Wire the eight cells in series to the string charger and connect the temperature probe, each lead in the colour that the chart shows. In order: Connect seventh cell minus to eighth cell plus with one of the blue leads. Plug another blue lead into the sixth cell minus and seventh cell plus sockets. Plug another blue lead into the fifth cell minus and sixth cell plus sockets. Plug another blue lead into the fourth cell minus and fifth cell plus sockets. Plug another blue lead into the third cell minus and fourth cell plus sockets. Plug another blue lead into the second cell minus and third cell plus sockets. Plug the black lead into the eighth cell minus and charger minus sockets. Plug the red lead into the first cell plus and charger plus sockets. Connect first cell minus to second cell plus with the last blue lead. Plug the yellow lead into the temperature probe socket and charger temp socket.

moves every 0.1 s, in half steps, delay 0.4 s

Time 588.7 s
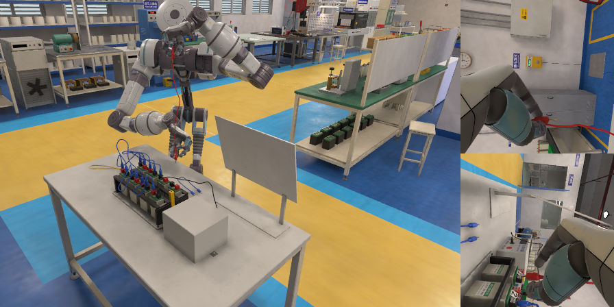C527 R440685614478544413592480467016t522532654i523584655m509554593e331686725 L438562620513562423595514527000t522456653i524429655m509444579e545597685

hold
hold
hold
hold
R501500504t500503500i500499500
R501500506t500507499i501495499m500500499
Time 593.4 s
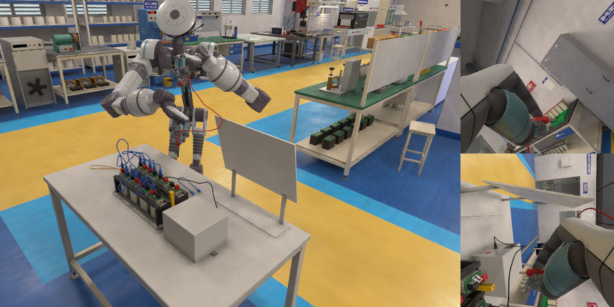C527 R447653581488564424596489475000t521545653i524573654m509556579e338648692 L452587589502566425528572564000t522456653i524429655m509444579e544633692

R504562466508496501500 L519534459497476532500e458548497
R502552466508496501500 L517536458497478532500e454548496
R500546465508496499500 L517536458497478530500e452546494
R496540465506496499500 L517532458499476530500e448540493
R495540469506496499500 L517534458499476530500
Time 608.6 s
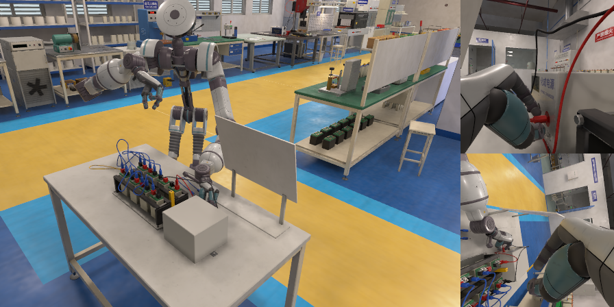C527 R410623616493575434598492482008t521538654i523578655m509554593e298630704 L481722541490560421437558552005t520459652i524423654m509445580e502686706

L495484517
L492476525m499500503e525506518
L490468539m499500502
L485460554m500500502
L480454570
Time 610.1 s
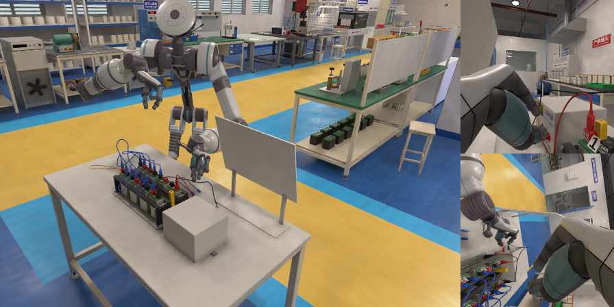C527 R410623616494575434598492482008t521538654i523578655m509554593e298630704 L468692571490560421437558552008t521462653i523422655m509446593e518693724

L500424549e520490501
L504442537
L504466523
L501484508
L500494502
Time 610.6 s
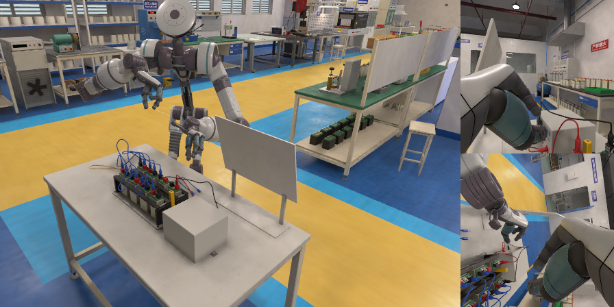C527 R410623616494575434598492482008t521538654i523578655m509554593e298630704 L462671585490560421437558552008t521462653i523422655m509446593e521692725

hold
hold
R500500498500504498500t500499500i500501500 L500500502501502496500
R499502496501508494500 L497500506502506490500
R499506494504512490500 L494500511503512482500
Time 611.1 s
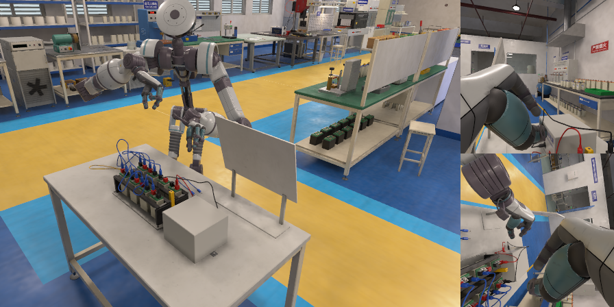C527 R410623616494575434598492482008t521538654i523578655m509554593e298630704 L462664589490560421437558552008t521462653i523422655m509446593e523691726

R498508489504516487500i500501500 L491500515502516474500
R498508488505520485500 L489500516503520470500
R498510488505522483500 L489500518503522468500e559460498
R500510488505524483500 L489500518504522466500e560454496
R498510488505524481500 L489498518504522466500
R498508488503524482500 L487498518503524468500
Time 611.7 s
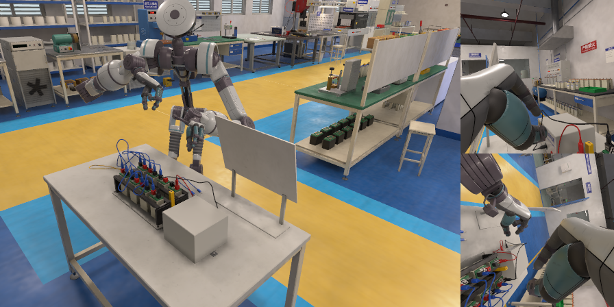C527 R410624615493577436595487474009t521537654i523579655m509554593e299633704 L461664591492563422448564557008t521462653i523422655m509446593e529688726

R496512487505522483500 L487502520505524468500
R498510486505522483500 L487500520505522468500
R496508485505524483500 L489498518503522468500
R498510488505524483500 L487502520503522468500e544446491
R496510487505522483500 L489500520503522468500e542444489
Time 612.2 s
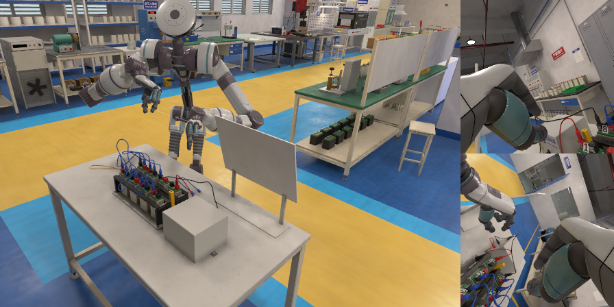C527 R409627612493581442584474453009t521537654i523579655m509554593e302640705 L458664596497567425481573566008t521462653i523422655m509446593e542678725

R498510488503522482500 L489500518506522466500
R496510487505524483500 L489502518506524466500
R496510487505524483500 L487498518505524468500
R496510485505522483500 L489500520505522468500
R498510488505522483500 L489500520503522468500
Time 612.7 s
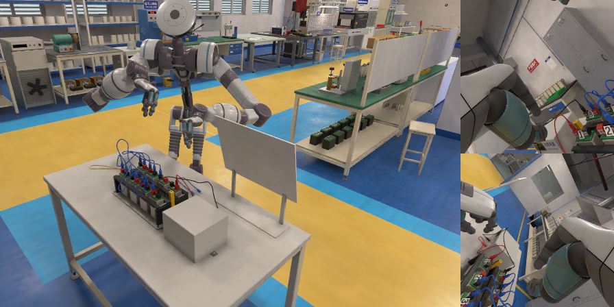C527 R408629609496585448568464436009t521537654i523579655m509554593e307646705 L455664601503569427516571568008t521462653i523422655m509446593e553666723

R496510487505524483500 L487500520503522468500
R496510487505524483500 L487500520505522468500
R498510488505524483500e522518500 L487502518505522468500
R496510487505524485500 L489502518506522466500
R498510488505522485500 L489500520506522466500
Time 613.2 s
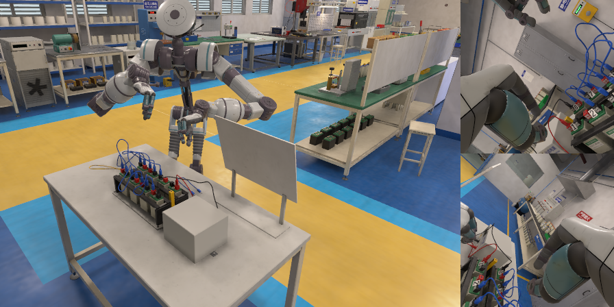C527 R408632605500588453547458422009t521537654i523579655m509554593e313653706 L452665607510569428549559564008t521462653i523422655m509446593e560654720

R498512488505522483500 L489500520505522468500
R496510487505524483500 L489502520505522468500
R496510487505524483500 L489502520505522468500e502458478
R496510487505522483500 L487502520505522468500
R496512487505522483500 L487500518505520468500
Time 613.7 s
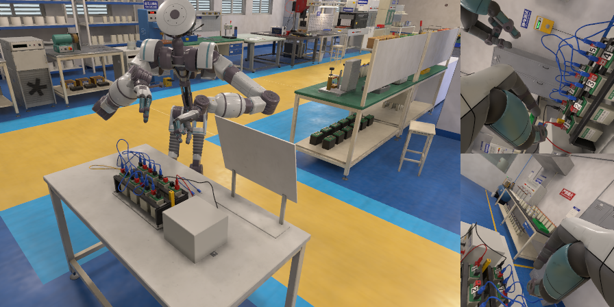C527 R407634602505590457522457412009t521537654i523579655m509554593e319659705 L449665612517567428576537553008t521462653i523422655m509446593e563643716

R496508489505520485500 L489502516505518472500
R497506491504516490500 L492500513503514480500
R501504494501510494500 L496500510502508486500
R500502498 L497500504501504492500
R500502500500502500500
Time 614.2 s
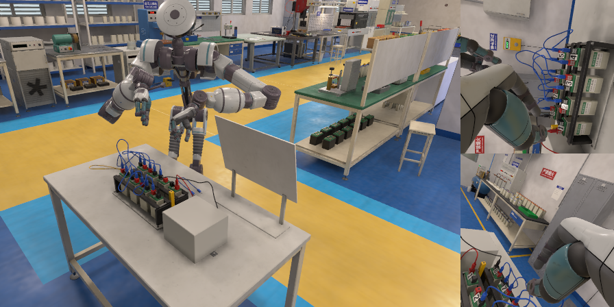C527 R407637599511591460499460408009t521537654i523579655m509554593e327664705 L446665616522564427591514539008t521462653i523422655m509446593e563634711

hold
R500500500 L500498500
hold
hold
B498501504
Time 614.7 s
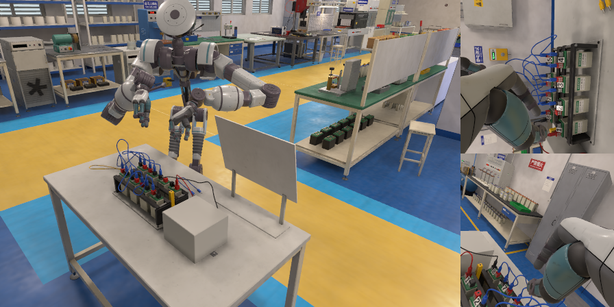C527 R406638598513591461487462408009t521537654i523579655m509554593e330666705 L445665619525562425595500531008t521462653i523422655m509446593e562632709

B493503517
B486505535
B478507552
B473509563
B472509566
B473508563
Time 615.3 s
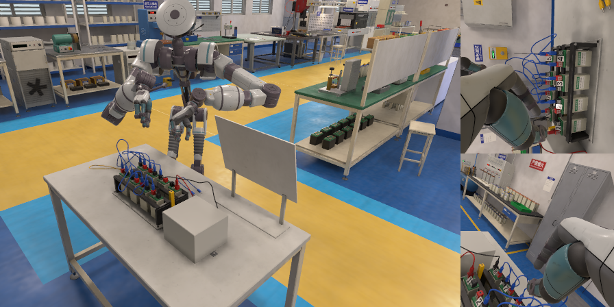C527 R408639598514591461487462408009t521537654i523579655m509554593e332666704 L446665619525562426595500532008t521462653i523422655m509446593e564631712

B477507554
B484506540
B492503522
hold
hold
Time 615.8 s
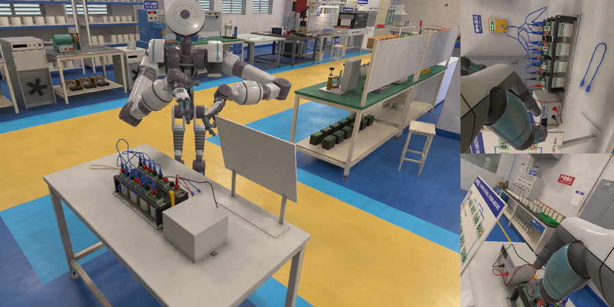C527 R460638614522591464508462408009t521537654i523579655m509554593e361666700 L493665643541562433585500552008t521462653i523422655m509446593e586631757

hold
hold
hold
hold
hold
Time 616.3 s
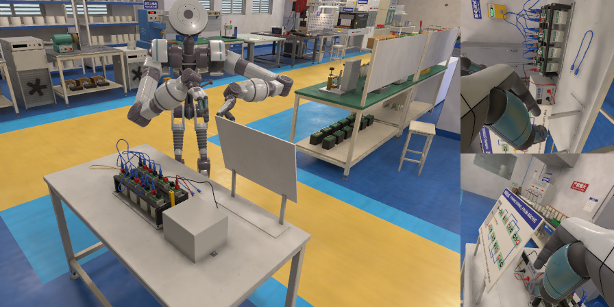C527 R476638621524591466515462409009t521537654i523579655m509554593e371666700 L507665652546562436581500558008t521462653i523422655m509446593e591631774

hold
hold
hold
R498508500500504498500
R494520497502510498500
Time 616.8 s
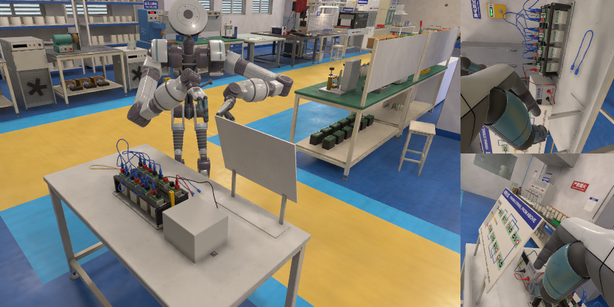C527 R476638621524591466515462409009t521537654i523579655m509554593e371666700 L507665652546562436581500559008t521462653i523422655m509446593e591631774

R487540494505520497500
R481554491507528495500
R479568490509534493500
R478570488509536493500e518532523
R478570488509538493500e509522518
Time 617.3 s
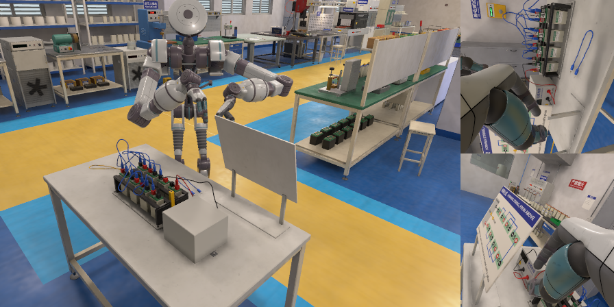C527 R475640620524591466512463408009t521537654i523579655m509554593e371667701 L507665652546562437581500559008t521462653i523422655m509446593e591631774

R476570488509538493500e495506505
R476570488509536493500e499506506
R476572488509536493500e514516514
R478572488509536493500e527524521
R478572488509538495500e529524519
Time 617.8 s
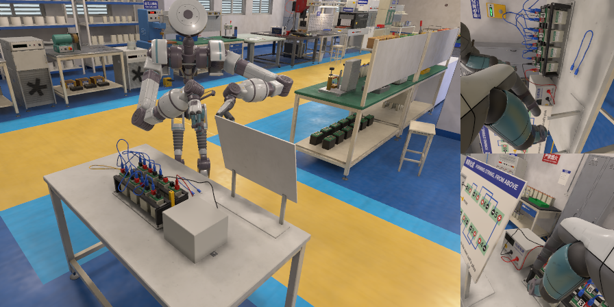C527 R470657618520592467483470406009t521537654i523579655m509554593e375675706 L507665652546562437581500559008t521462653i523422655m509446593e591632774

R478572488509538495500e530522517
R478570488509536493500e531520519
R476570488509536493500e532516517
R476570488509536493500e532514515
R475572490509536493500e534512516
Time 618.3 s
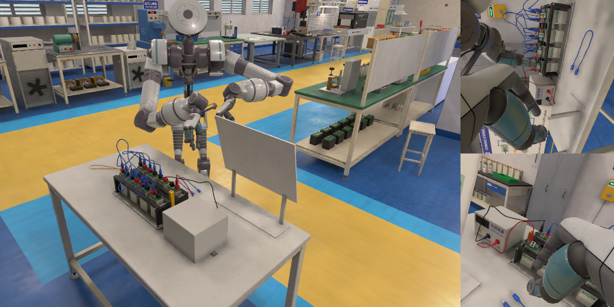C527 R463675614516594469451480415009t521537654i523579655m509554593e378679710 L506665652546562437581500559008t521462653i523422655m509446593e591631774

R478570488507536493500e534510514
R480570489507534495500e533506511
R483576491507528497500e529508511
R489570492504518499500
R495566495502508498500
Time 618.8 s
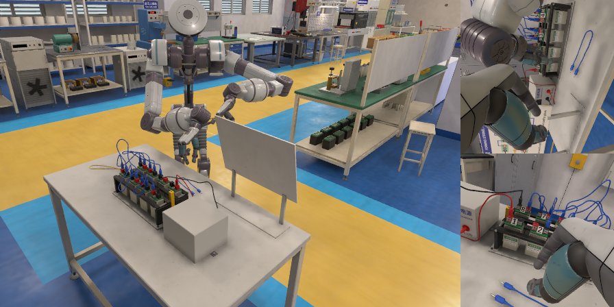C527 R457694612513595473425491434009t521537654i523579655m509554593e386683715 L506665652546562437581500559008t521462653i523422655m509446593e591632774

R501550496
R500530498
R500514500
hold
hold
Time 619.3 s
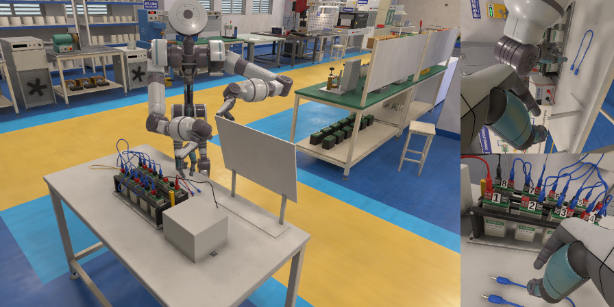C527 R453712609511596475413497451009t521537654i523579655m509554593e392686718 L507665652546562437581500559008t521462653i523422655m509446593e591631774

hold
R506504491500498500500
R511510480500494500500
R518518464500490500500
R523524457500486500500
R525526458500486500500e513478480
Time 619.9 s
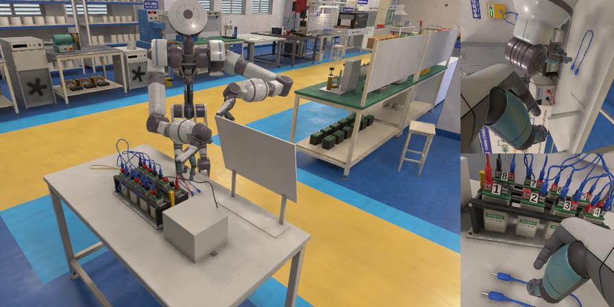C527 R453717609511596475413497451009t521537654i523579655m509554593e393687719 L506665652546562437581500559008t521462653i523422655m509446593e591631774

R520528465498488500500e511482484
R512524476e508490491
R506524489
R503524496
R500520498
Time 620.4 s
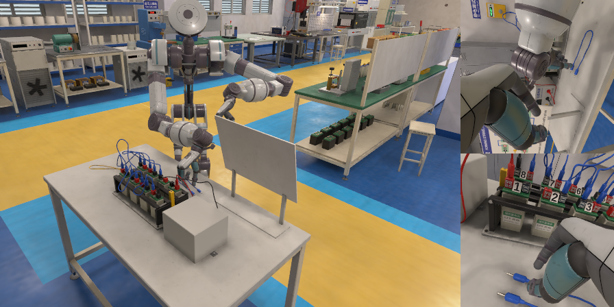C527 R457721601513596476417497444009t521537654i523579655m509554593e396682715 L507665652546562437581500559008t521462653i523422655m509446593e591631774

R500514498
R500512500
hold
hold
hold
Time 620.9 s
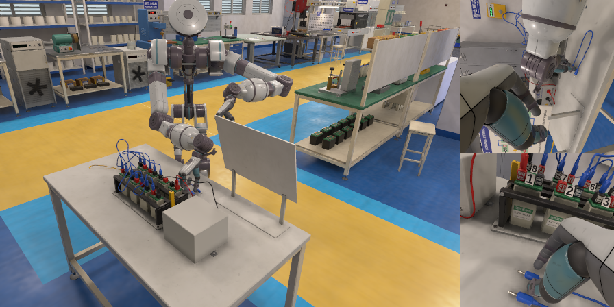C527 R460728597514596476419497441009t521537653i523579655m509554593e398681714 L506665652546562437581500559008t521462653i523422655m509446593e591631774

Rt500498500
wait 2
R498508498t500500501i500498500
Rt500503500i500495500
Rt500504500i500495500
R500508500t500505500i501494500
Rt500505500i501494500
Rt500505500i501494500
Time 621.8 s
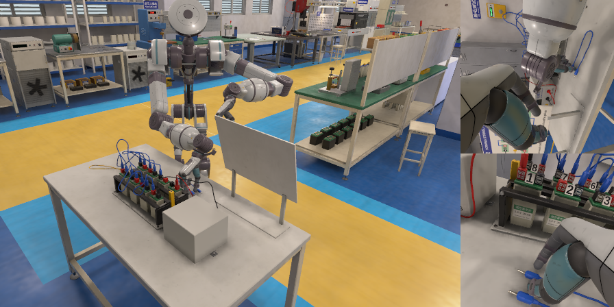C527 R460728597514596476419497441009t521537653i523579655m509554593e398681714 L506665653546562436581500559008t521462653i523422655m509446593e591632774

Rt500506500i501494500
Rt500504499i500497499
Rt500509497i501493497m500500497
Rt501513495i502488495m500499496
Rt501514495i502487495m500499496
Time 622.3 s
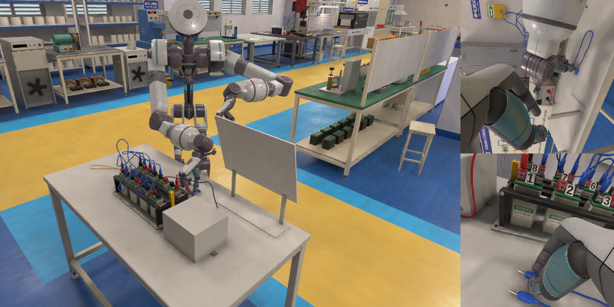C527 R460728597514596476419497441001t522541654i524571655m509554593e398681714 L507665652546562436581500559008t521462653i523422655m509446593e591631774

Rt501514496m500500496
Rm500500496
Rm500500496
Rm500500496
Lt500502500i500498500
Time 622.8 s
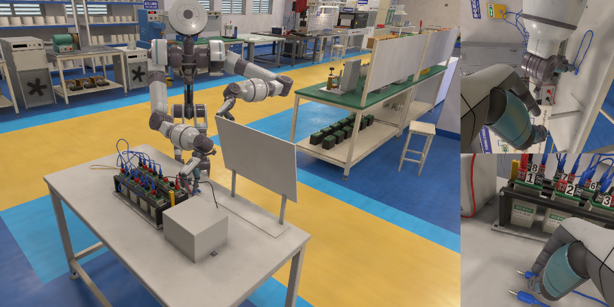C527 R460728597514596476419497441000t522542653i524569655m509554589e398681714 L507665652546562437581500559008t521462653i523422655m509446593e591631774

R498504500m500500496 Lt500506500i499494500
R498498500
R498486500
R498472500t502512497i502490497m500501498
R497450504t502508498i501493498
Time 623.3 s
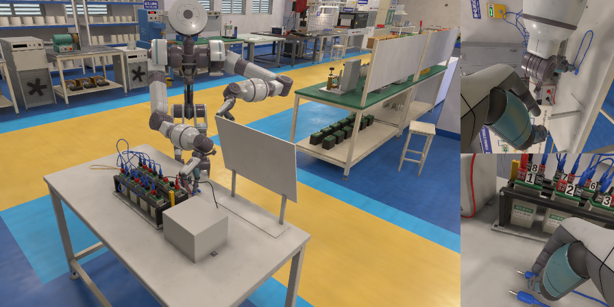C527 R460728597514596476419497441000t522542653i525569655m509554583e398681714 L507665652546562436581500559009t521463653i523421655m509446593e591631774

R497432508500498500500t502506499i501495499m500501499
R494412511498492500500t502507498i501493498e469496491
R491402515496484501500t501508498i501491497e455498491 L498500502
R489394516492476501500t501510497i501490496e442500493 L488498502
R489392516490468500500t502511497i502489496e436500494 L471496505500502500500
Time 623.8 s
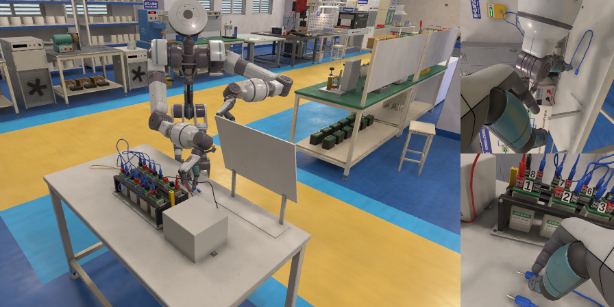C527 R459722597514596476419497441000t521542653i525570655m509555579e397681714 L506665652546562437581500559017t521468653i523416655m509446593e591631774

R487390516488464498500t502512496i502488496e432496493 L445492511500504500500
R487390516488464498500t502514496i502487496e435492491 L426490516500506500500
R487390516488464498500m500501499e437486488 L410486518500506500500
R489392516488462498500e439482486 L405486521500506498500
R489390516488462498500e442478484 L403484521500506498500
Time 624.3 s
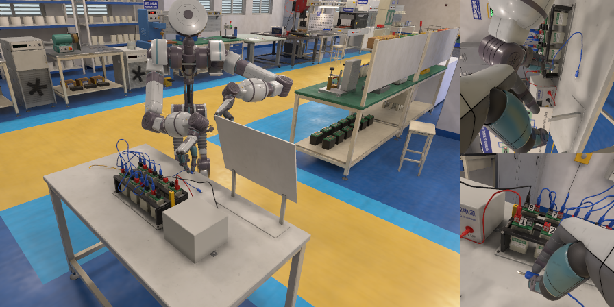C527 R457696601518594472430492429000t521542653i524569655m509555579e386681712 L504664653545562436582500558017t521468653i523416655m509446593e590632772

R489390516488464498500e446474483 L403486521500506500500
R487392520488464498500e446472485 L403486521500506500500
R484394526488462498500e441472488 L403484521500506500500
R475400539488462498500e436476495 L401484520500508500500
R469408550488464498500e431480501 L401486520502508500500
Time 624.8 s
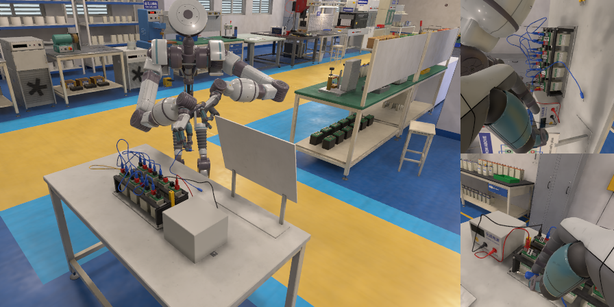C527 R455671605527591469453485413000t521543653i524569655m509556578e370677709 L484661657542562434584500554017t521468653i523416655m509446593e581638759

R464412557488464498500e426480504 L401484520500506500500
R464412559488462498500 L403484521500506500500
R464414561488462498500 L403484521500508500500
R464412561488462498500 L404484519500508500500
R464414561488462498500 L403486521500506500500e414504441
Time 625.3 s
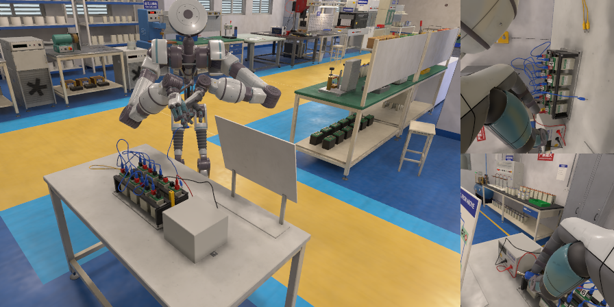C527 R450641614538587470486473405000t521543653i524569655m509556578e354670706 L455657662538562431588500548017t521468653i523416655m509446593e566643741

R462412561488462498500 L406486519500506500500e414500443
R462412561488462498500 L411486514500506500500e421498452
R464414559488462498500t503513496 L424492504500506500500e431500462
R466414557488464496500 L455500480500504500500
R469424552490468498500 L486512461
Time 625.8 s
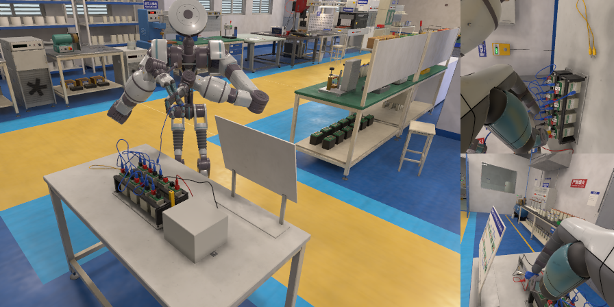C527 R441619630548584474517462409000t521543653i524569655m509556578e337664707 L430652668533562429590500543017t521468653i523416655m509446593e545646725

R478442537494474499500 L507512457500502502500
R488462524496482499500 L513510468
R494482511 L509508483
Rt503511497i502489496
Rt503507498i501493497
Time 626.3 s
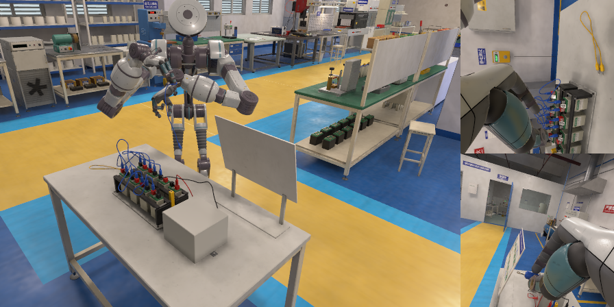C527 R432597645556581480542452423000t521543653i524569655m509556578e324655708 L414652665531562428592499539017t521468653i523416655m509446593e531646716

Rt503506499i501494498m500500501 L500500500
hold
Rt501506498m500499502
hold
hold
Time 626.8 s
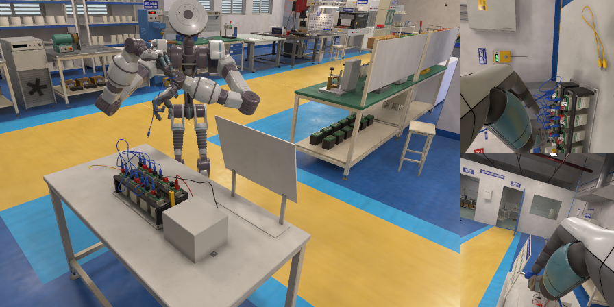C527 R430592648557580483548450428000t522542653i524570655m509556578e323652707 L415653661530562428592500539017t521468653i523416655m509446593e533646718

hold
hold
hold
hold
hold
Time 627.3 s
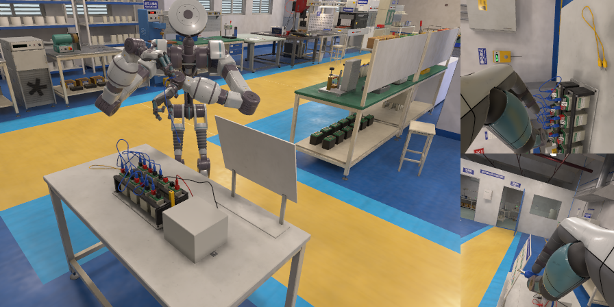C527 R430592648557580483548450428000t523542653i524570655m509555580e323652707 L415653661530562428592500538017t521468653i523416655m509446593e533646718

hold
hold
hold
hold
Rt500506499
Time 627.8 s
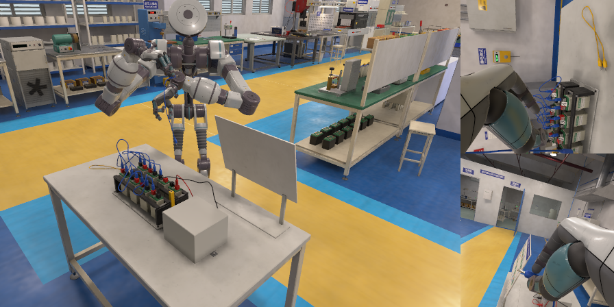C527 R430592648557580483548450428000t523542653i524570655m509555580e323652707 L415653661530562428592500538017t521468653i523416655m509446593e533646718

hold
hold
hold
hold
hold
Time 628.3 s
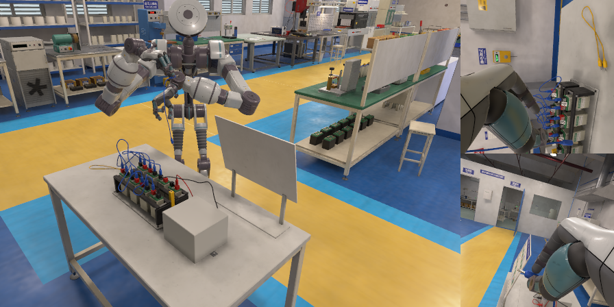C527 R430592648557580483548450428000t523542653i524570655m509555580e323652707 L415653661530562428592500538017t521468653i523416655m509446593e533646718

hold
hold
hold
hold
hold
